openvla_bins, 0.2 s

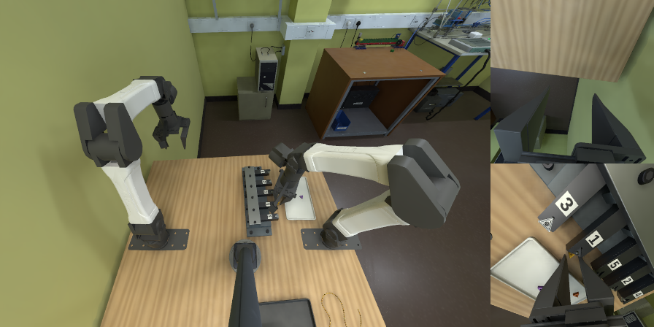R 129 148 660, -7 56 82, -91 -38 18, 20. L -294 -70 711, -2 56 83, -100 -1 -2, 75. Camera 637, 0 -60 -80

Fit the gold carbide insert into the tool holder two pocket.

127 128 129 129 127 128 70 128 128 128 128 128 128 255
